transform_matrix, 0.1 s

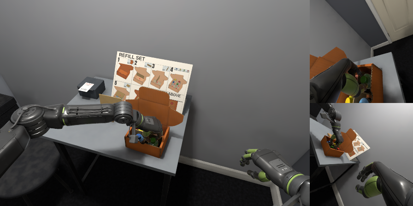R 443 -435 995, 38 13 -92, 75 54 38, 13, tips 15 33 125, 24 61 125, 6 61 126, -10 40 66, -21 39 60. L 552 -95 871, 12 0 -99, -50 86 -6, 9, tips 15 -29 124, 15 -62 125, 6 -45 62, -10 -43 56, -22 -42 51. Base. Camera 76 -218 1506, 73 19 -65, 28 -96 3
right matrix: -0.544 0.750 0.376 0.443 0.832 0.539 0.130 -0.435 -0.105 0.384 -0.917 0.995; gripper: 0.013; thumb: 0.015 0.033 0.125; index: 0.024 0.061 0.125; middle: 0.006 0.061 0.126; ring: -0.010 0.040 0.066; little: -0.021 0.039 0.060
left matrix: -0.858 -0.500 0.116 0.552 -0.503 0.864 0.000 -0.095 -0.100 -0.059 -0.993 0.871; gripper: 0.009; thumb: 0.015 -0.029 0.124; index: 0.015 -0.062 0.125; middle: 0.006 -0.045 0.062; ring: -0.010 -0.043 0.056; little: -0.022 -0.042 0.051
base: 0.000 0.000 0.000

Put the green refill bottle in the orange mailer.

right matrix: -0.544 0.750 0.377 0.443 0.832 0.538 0.131 -0.435 -0.105 0.385 -0.917 0.995; middle: 0.006 0.062 0.125; little: -0.021 0.039 0.059
left matrix: -0.858 -0.499 0.117 0.551 -0.503 0.864 0.000 -0.095 -0.101 -0.059 -0.993 0.869; gripper: 0.000; thumb: 0.015 -0.028 0.124; index: 0.015 -0.063 0.125; little: -0.021 -0.041 0.051
